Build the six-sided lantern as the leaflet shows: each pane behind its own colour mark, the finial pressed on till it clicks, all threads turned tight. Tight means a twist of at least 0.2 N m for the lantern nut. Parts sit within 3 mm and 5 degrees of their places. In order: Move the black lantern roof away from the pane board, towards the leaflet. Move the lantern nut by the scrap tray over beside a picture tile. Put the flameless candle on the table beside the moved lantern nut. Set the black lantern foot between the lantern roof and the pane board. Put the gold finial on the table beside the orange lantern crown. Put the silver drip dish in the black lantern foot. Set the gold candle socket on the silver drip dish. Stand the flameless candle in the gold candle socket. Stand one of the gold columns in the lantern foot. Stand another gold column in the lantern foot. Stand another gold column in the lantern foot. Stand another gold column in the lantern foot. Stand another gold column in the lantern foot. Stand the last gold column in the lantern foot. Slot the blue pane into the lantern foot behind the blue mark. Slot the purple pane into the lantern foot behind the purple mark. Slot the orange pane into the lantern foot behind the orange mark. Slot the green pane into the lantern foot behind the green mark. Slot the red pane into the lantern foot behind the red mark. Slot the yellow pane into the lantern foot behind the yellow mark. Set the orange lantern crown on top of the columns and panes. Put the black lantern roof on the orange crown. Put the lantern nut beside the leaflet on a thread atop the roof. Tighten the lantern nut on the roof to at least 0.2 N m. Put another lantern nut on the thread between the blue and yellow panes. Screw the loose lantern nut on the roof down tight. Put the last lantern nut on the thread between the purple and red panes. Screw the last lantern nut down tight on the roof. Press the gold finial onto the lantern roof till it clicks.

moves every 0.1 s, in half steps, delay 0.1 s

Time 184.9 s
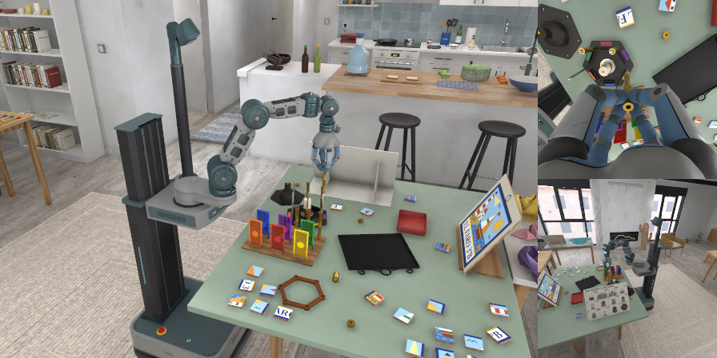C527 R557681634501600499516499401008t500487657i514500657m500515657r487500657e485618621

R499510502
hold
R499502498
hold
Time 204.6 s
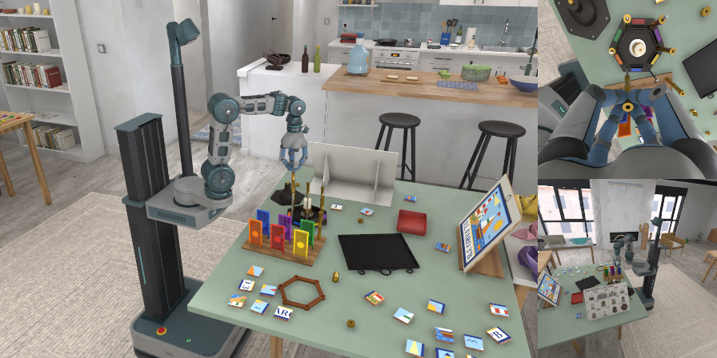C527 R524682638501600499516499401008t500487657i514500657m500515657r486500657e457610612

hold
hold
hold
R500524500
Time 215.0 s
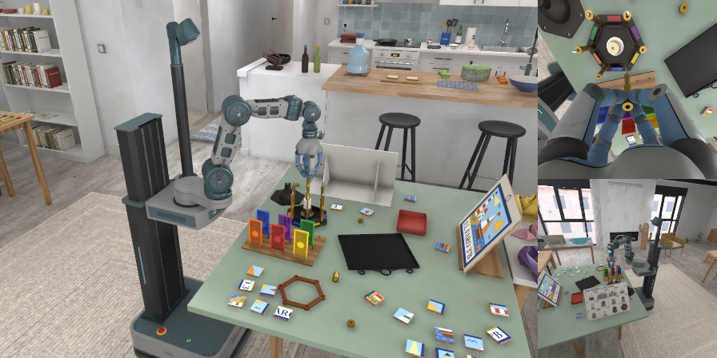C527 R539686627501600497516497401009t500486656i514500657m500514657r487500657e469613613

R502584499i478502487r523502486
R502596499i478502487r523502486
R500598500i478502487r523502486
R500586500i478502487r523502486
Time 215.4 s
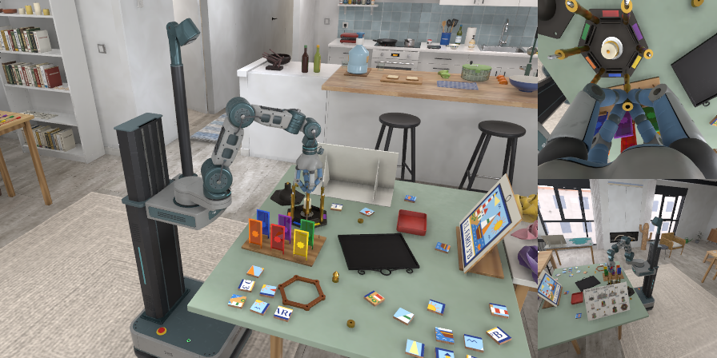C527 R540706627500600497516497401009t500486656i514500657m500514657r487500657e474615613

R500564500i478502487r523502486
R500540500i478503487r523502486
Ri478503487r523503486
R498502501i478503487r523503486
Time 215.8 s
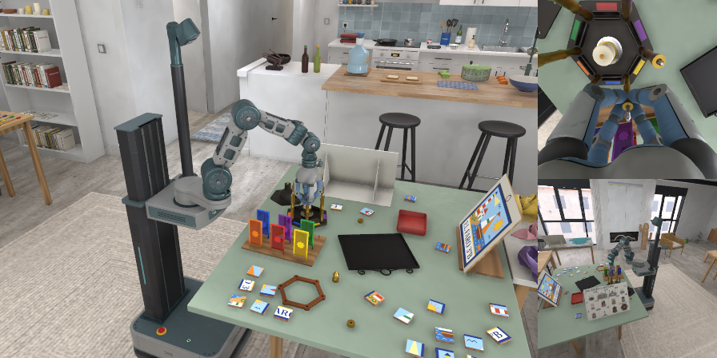C527 R540715627501600497516497401009t500486656i514500657m500514657r487500657e477617614

R500502500i478503487r523503486
Ri478503487r523503486
Rt500506497i487502493m500487493r513502493
Rt500501500i499500500m500499500r501500500
Rt500498500i502500500m500502500r498500500
Rt500496500i504500500m500504500r496500500
Rt500492500i508500499m500507499r491500499
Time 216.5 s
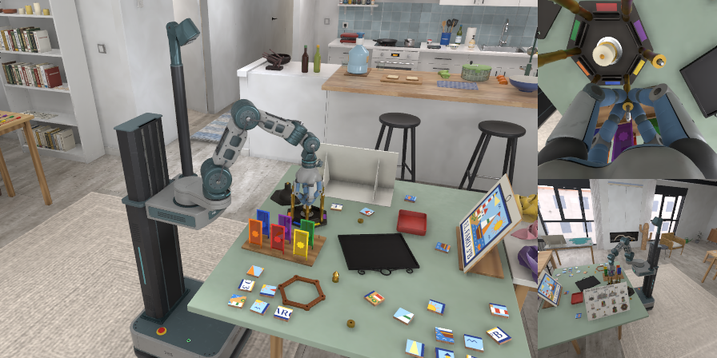C527 R540715627501600497516497401013t500485656i516500658m500516658r484500658e477617614

Rt500492500i508500499m500508499r491500499
Rt500495501i505500500m500505500r494500500
hold
R500488500502500501500
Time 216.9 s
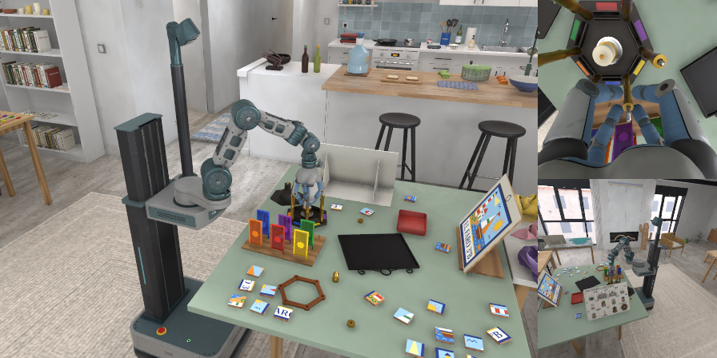C527 R540716627501600497516497401028t500477657i523500657m500523657r476500657e477617614

R500462500504500501500
R499434498504500501500r501500500
R497410497e470490484
R488408493502498501500t500502499i497500499m500498499r503500499e464488484
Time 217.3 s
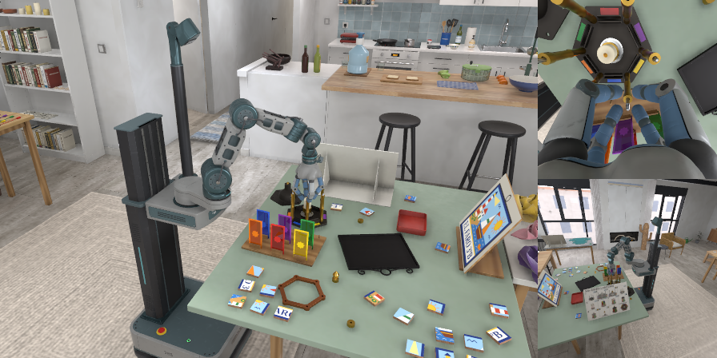C527 R540706627501600499516499401028t500476657i524500657m500524657r476500657e472615612

R469422486501496502500t500505498i493500497m500493497r507500497e456484484
R450452479501492502500t500501499i498500499m500498499r502500499
R428486467500490500500t500502499i496500498m500495498r505500498
R410514458500488500500t500504498i494500497m500494497r507500497
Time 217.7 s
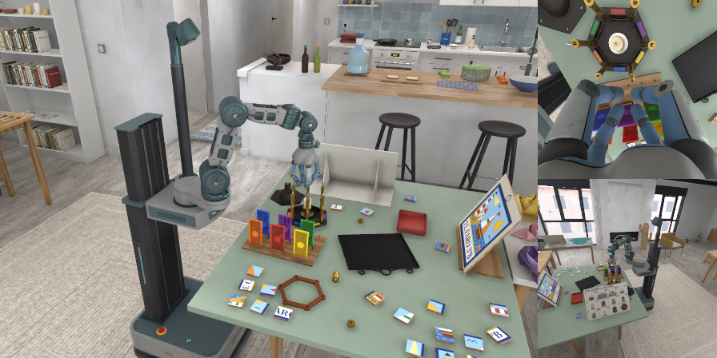C527 R532692623501600500520500402021t500479656i520500656m500520656r481500656e460611607

R404528458501486502500i493500497m500493497
R404534458501486502500t500503499r505500498
R406536457499486502500t500495503i507500504m500507504r492500504
R406536457499486502500
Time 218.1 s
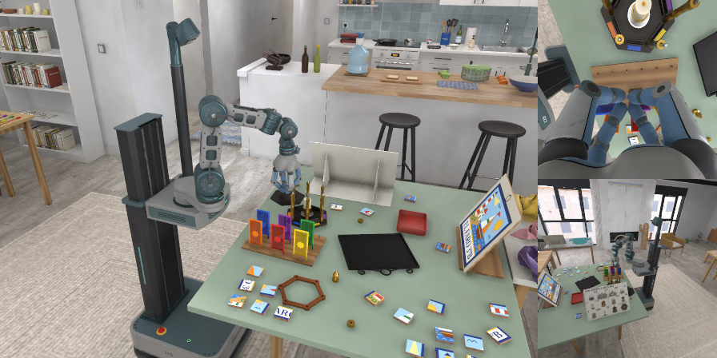C527 R511698614501600500530500405011t500483654i514500653m500514653r487500653e442609600

R411534460501488502500m500508504
R428532467501492502500
R454534478
R478530490i501500500
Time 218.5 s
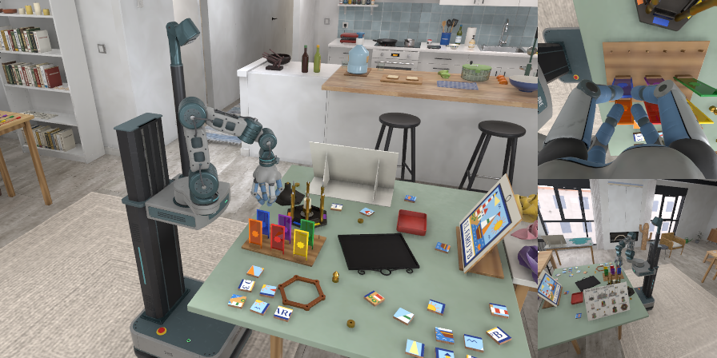C527 R495705607501600500537500407025t500478657i521500657m500522657r478500657e430609596

hold
hold
R500500500
hold
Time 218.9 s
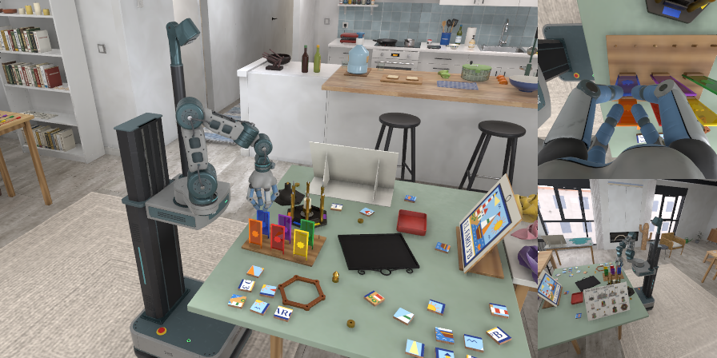C527 R492708606500600500537500407025t500478657i522500657m500522658r478500657e430609596

R500508500
R502522499
R502532499e522500496
R500534500e521500494
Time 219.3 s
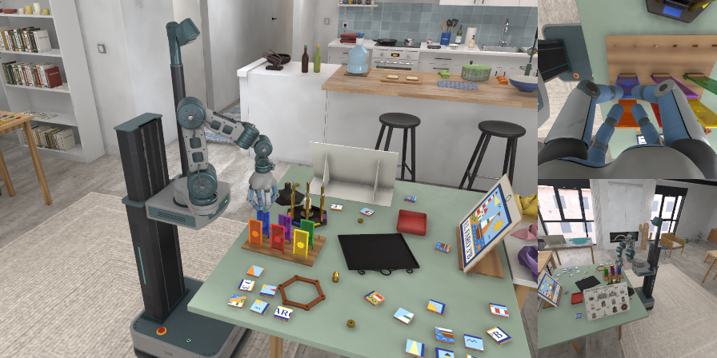C527 R493712606500600500537500407025t500478657i522500657m500522658r478500657e433609596

R498526501e513500496
hold
R500502500
hold
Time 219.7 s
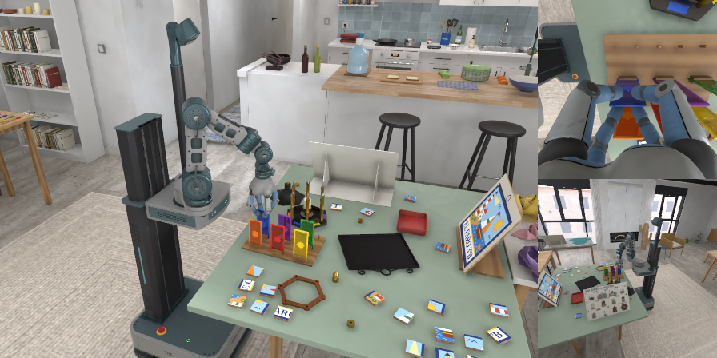C527 R493716606500600500537500407025t500478657i522500657m500522658r478500657e435609595

hold
Rt500504500i496500500m500495500r505500500
Rt500505500
Rt500505500i495500500m500495500r505500500
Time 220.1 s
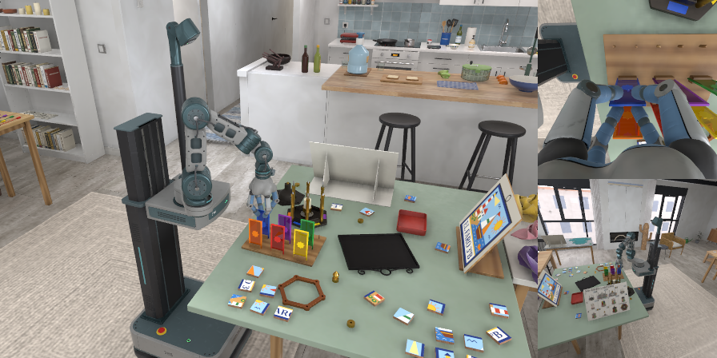C527 R492716606500600500537500407021t500480657i521500657m500520658r480500658e435609595

Rt500505500i495500500m500495500r505500500
Rt500505500i495500500m500495500r505500500
Rt500505500i495500500m500495500r505500500
Rt500500499i495500500m500494500r501500500
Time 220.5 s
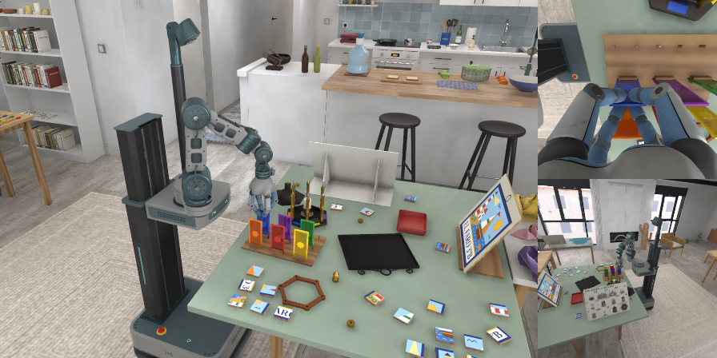C527 R492716606500600500537500407010t500486658i515500658m500515658r485500658e435609595

Rt500503498i496500498m500495497r505500497
Rt500508496i490500494m500489493r512500493
Rt500512494i484500490m500483489r518500489
Rt500512494i483500490m500482490r518500490
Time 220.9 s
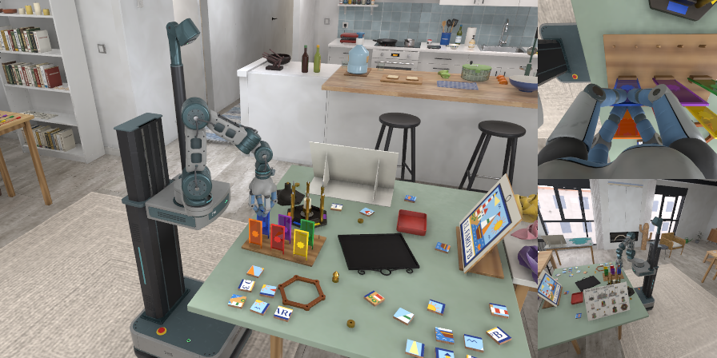C527 R493716606500600500537500407007t500487657i513500657m500513657r487500657e435609595

Rt500511494m500483490
R500496500
R500478500
R502454501
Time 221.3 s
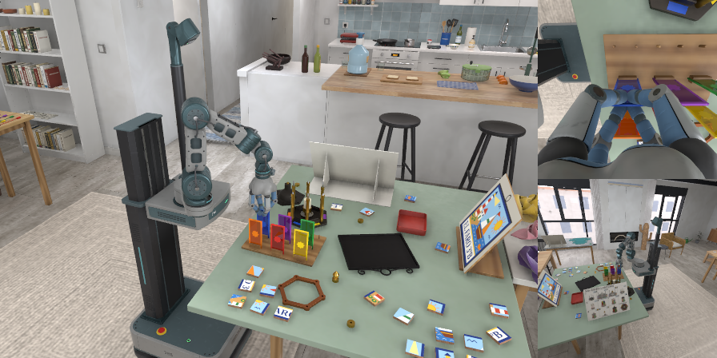C527 R493714606500600500537500407006t500488657i513500657m500512657r488500657e433609595

R510430505
R519414513500502500500
R532410522500506500500
R545416530500508500500
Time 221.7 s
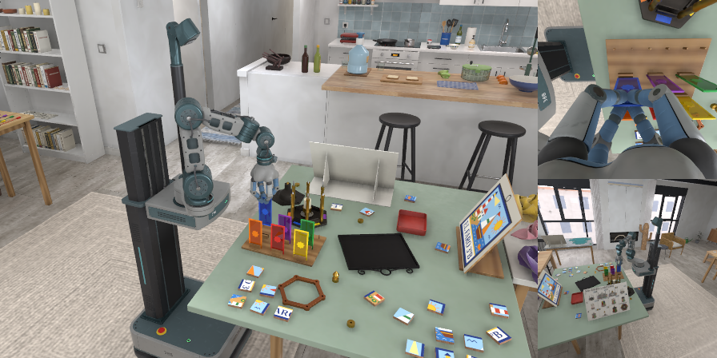C527 R496697608501600500535500406006t500488656i513500657m500512657r488500657e429609594

R557424537501510502500
R563430542501512502500
R566434545500512500500
R566436545498510501500
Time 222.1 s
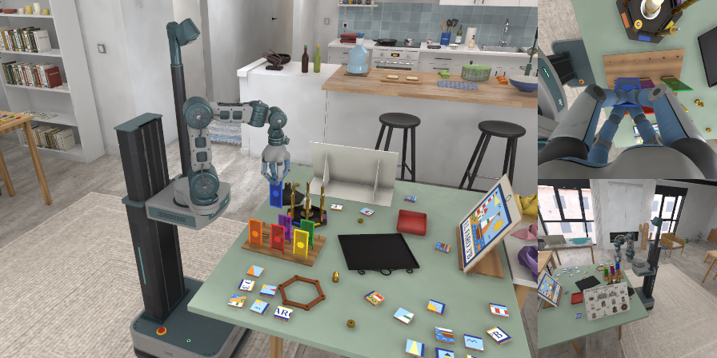C527 R509681617500600500527500404006t500488656i513500657m500512657r488500657e439609598

R568436546498510501500
R568436546500510500500
R564444546500510500500
R561456542500510500500
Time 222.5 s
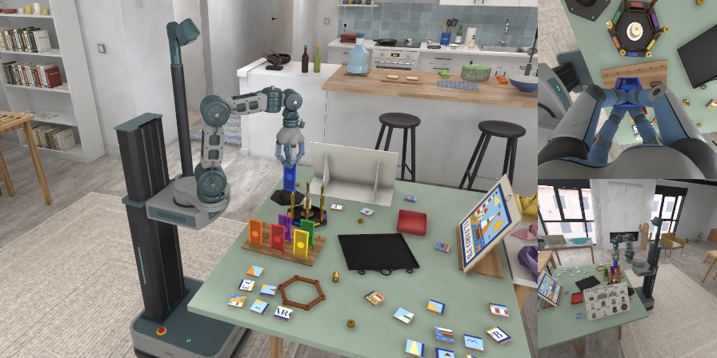C527 R523668626500600500520500402006t500488656i513500657m500512657r488500657e454610606

R553486536
R542518527500504500500
R525550513
R512572507
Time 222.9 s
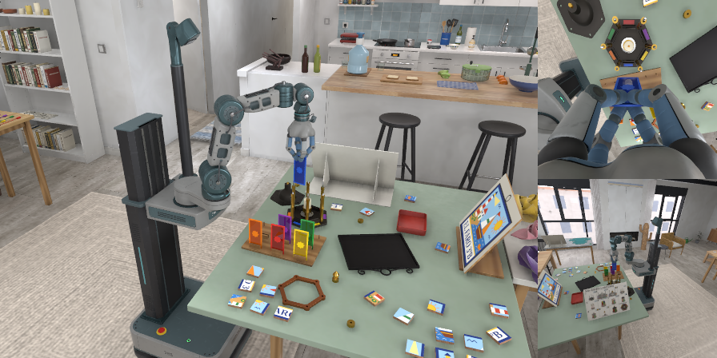C527 R532670632500600500517500401006t500488656i513500657m500512657r488500657e463612611

R503570503
R501552502
R500526500
R499508498
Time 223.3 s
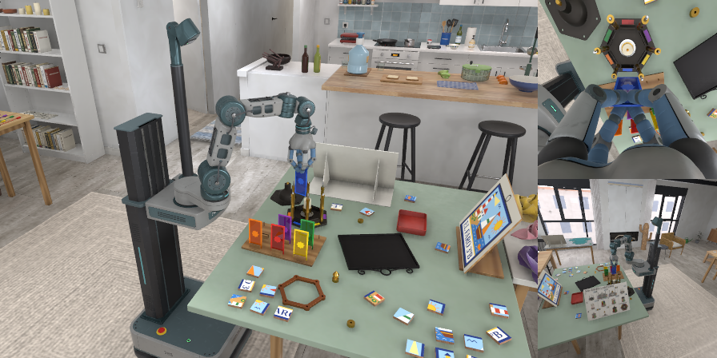C527 R532681632500600500517500401006t500488656i513500657m500512657r488500657e464612610

hold
hold
R500512500502502499500
R500526500504504501500
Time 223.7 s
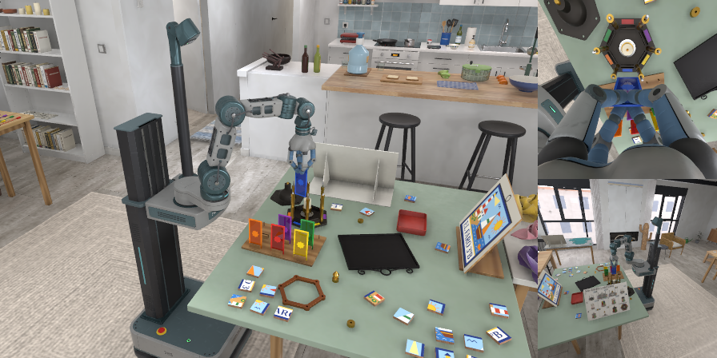C527 R532682632500600500516500401006t500488656i513500657m500512657r488500657e463612610

R499540498
R499550498
R498562501
R500570500
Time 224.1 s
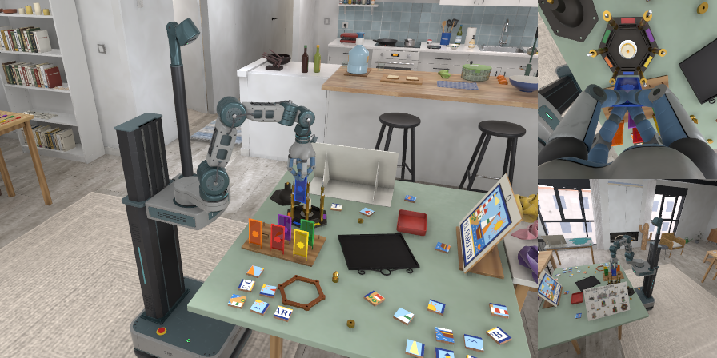C527 R532693632499600502515502401006t500488656i513500657m500512657r488500657e465613609

R500574500
R500572500
R498558501
R500540500
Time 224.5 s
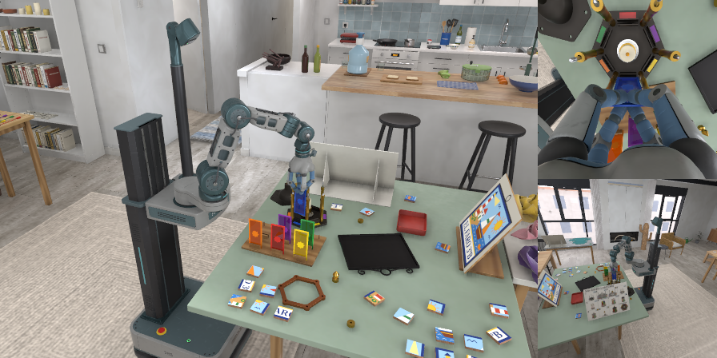C527 R532708632499600502515502401006t500488656i513500657m500512657r488500657e469615611

R500520500
hold
hold
hold
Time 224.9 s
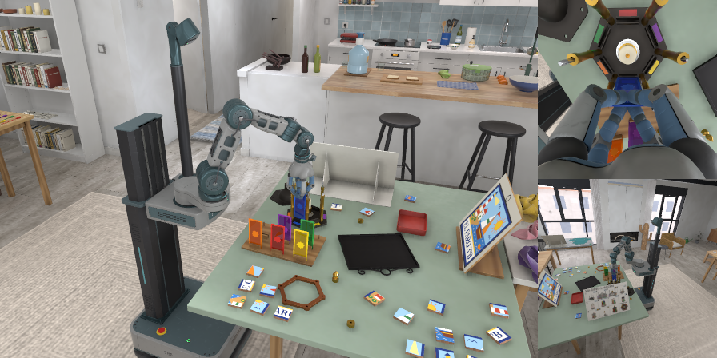C527 R532711632500600502515502401006t500488656i513500657m500512657r488500657e470615611

R500500500
R500504500
R500510500
R500512500
R499510498t500510495i484499490m499483490r516499491
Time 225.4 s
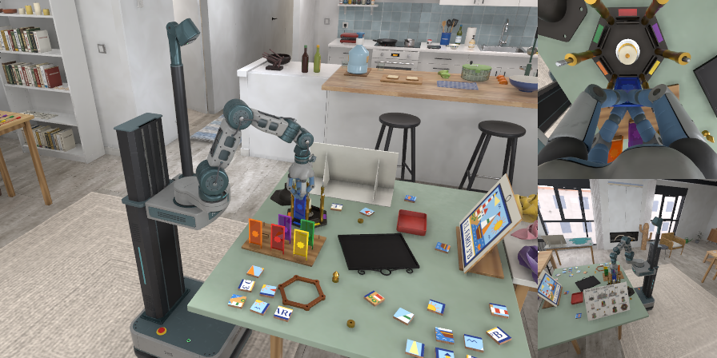C527 R532712632499600502515502401006t500488656i513500657m500512657r488500657e471615611

R500510500
R500512500
R500512500
R500510500
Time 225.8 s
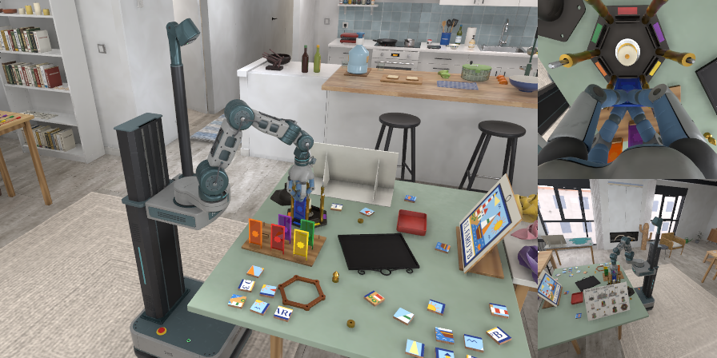C527 R532715632500600502515502401005t500488657i513500656m500512657r487500657e472616611

hold
R500500500
hold
Ri484499491m499483490r516499491
Ri484499491m499483490r516499491
Ri484499491m499483490r516499491
Ri484499491m499483490r516499491
Rt500509495i485499491m499484491r516499491
Rt500504498i492499496m500492496r508499496
Rt500499500i501500500m500501500r499500500
Rt500498500i502500500m500502500r498500500
Rt500496500i504500500m500504500r496500500
Rt500496500i504500500m500504500r496500500
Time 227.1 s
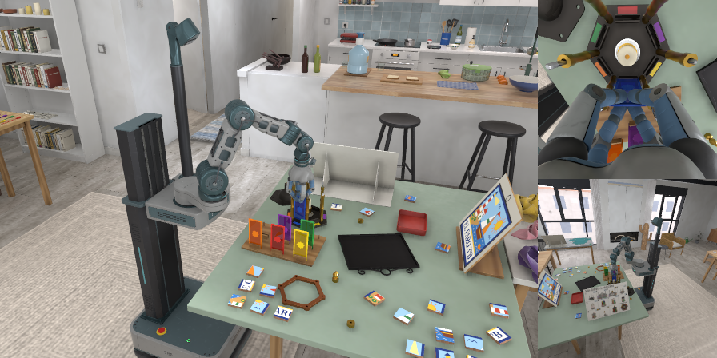C527 R532715632500600502515502401010t500486657i515500657m500514657r486500657e472616611

hold
Rm500503500r498500500
Rt500498500i501500500r498500500
Ri501500500m500502500
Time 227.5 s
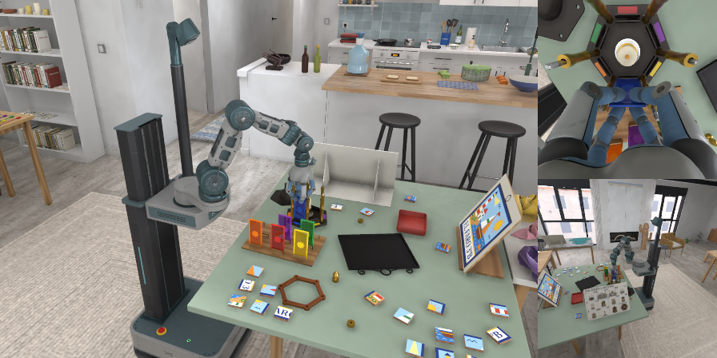C527 R532715632500600502515502401017t500482657i518500657m500518657r482500657e472616611

Rt500498500i502500500m500502500r498500500
Rt500493500i508500500m500507500r493500500
Rr493500500
hold
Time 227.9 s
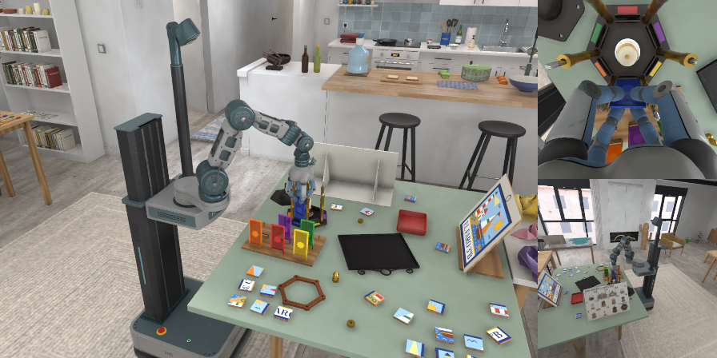C527 R532715632500600502515502401027t500477657i523500657m500523657r478500657e472616611

Rt500498501i502500501
hold
hold
hold
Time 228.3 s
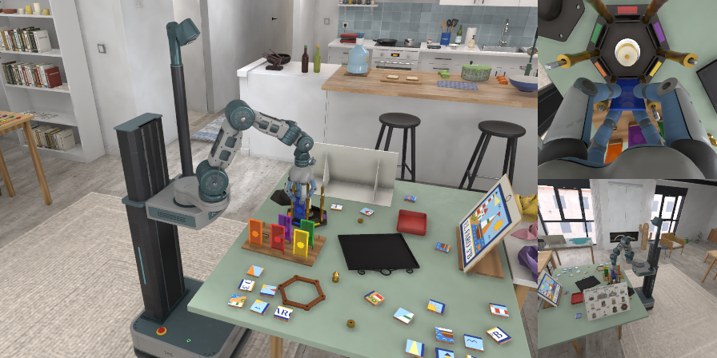C527 R532715632500600502515502401033t500473658i526500658m500526657r474500657e472616611

Rt500506500i495500500m500496500r504500500
Ri494500500
Rt500506499m500496500r504500500
Ri496500499m500496500r504500500
Ri498500499m500499500r501500500
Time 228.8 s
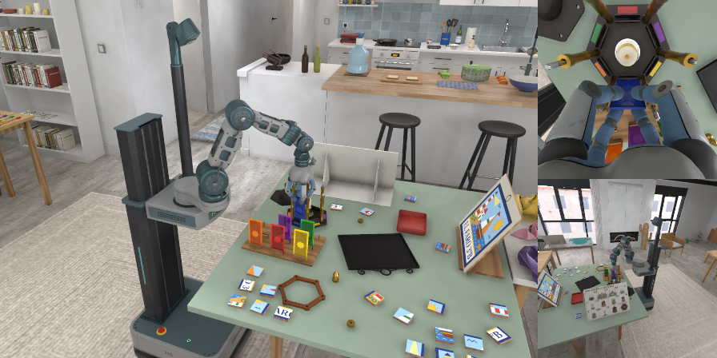C527 R532715632500600502515502401022t500480657i520500658m500521657r478500657e472616611

Rt500504499i493500497m500495498r505500498
Rt500499500i500500501m500499500r501500500
Rt500503499i494500498m500493498r506500498
Rt500507497i489500495m500488495r512500495
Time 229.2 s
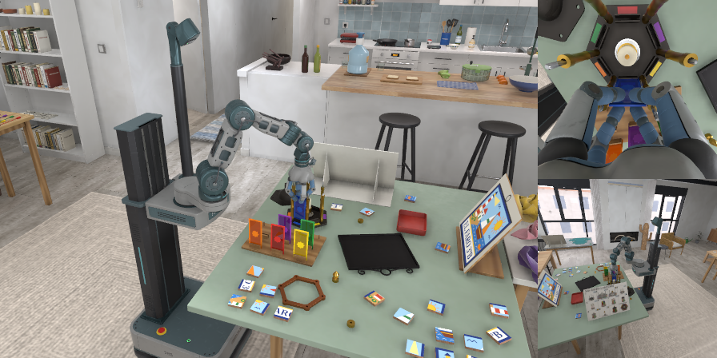C527 R532715632500600502515502401017t500482657i517500657m500518656r482500656e472616611

Rt500501500i498500499m500499500r501500500
Rt500502499i495500498m500496498r504500498
Rt500495503i506500503m500505503r495500503
Rt500488502i515500503m500514503r486500503
Rt500488502i517500503m500516503r484500504
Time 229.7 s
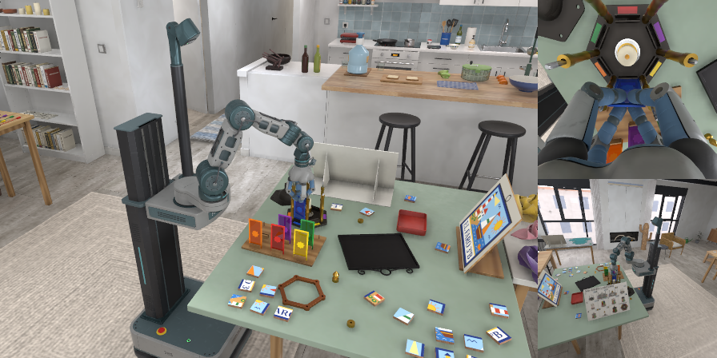C527 R532715632500600502515502401015t500482657i516500656m500516656r484500656e472616611

Rt500493500i510500501m500509501r491500501
Ri502500500m500502500r498500500
Ri498500499m500498499r502500499
Rt500501500
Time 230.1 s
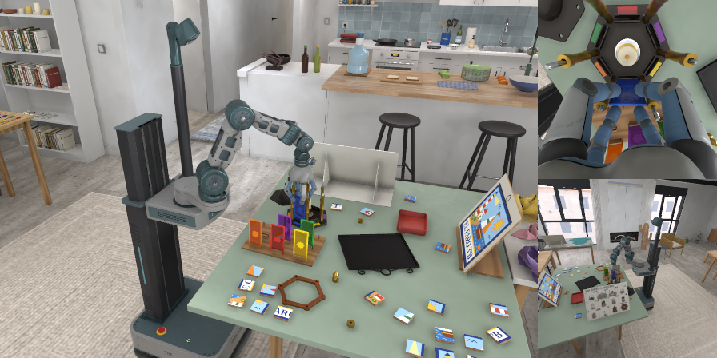C527 R532715632500600502515502401036t500473658i528500658m500528658r472500658e472616611

hold
hold
R498472501498500499500
R498444501496500499500
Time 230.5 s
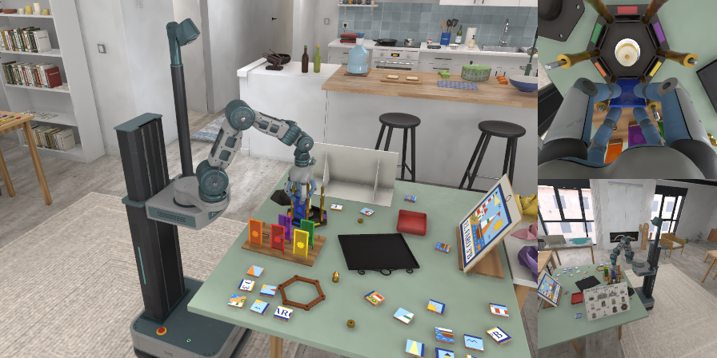C527 R532715632500600502515502401034t500474658i527500658m500527658r473500658e471615611

R498416499
R498406492498498501500t500504500i496500500m500496500r504500500
R489418476500496500500t500504499i494500498m500495498r506500498
R479444458500492500500t500503500i496500500m500497500r503500500
